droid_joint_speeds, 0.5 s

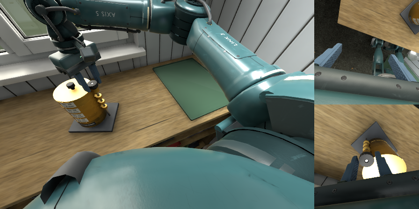R joints 99 13 -86 82 -82 96 -143, 474 -6 1008, 0 1 -100, -54 84 1, 39. L joints 142 67 -108 104 -62 115 -140, 355 349 1157, 0 0 -100, 0 -100 0, 110. Torso joints 350. Base. Head -31 51. Camera 95 -39 1273, 55 -32 -77, -51 -86 0

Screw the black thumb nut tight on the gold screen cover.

[0.00, 0.00, 0.00, 0.00, 0.00, 0.00, -0.01, 0.70, 0.00, 0.00, 0.00, 0.00, 0.00, 0.00, 0.00, 0.00, 0.000, 0.000, 0.000, 0.000, 0.00, 0.00]
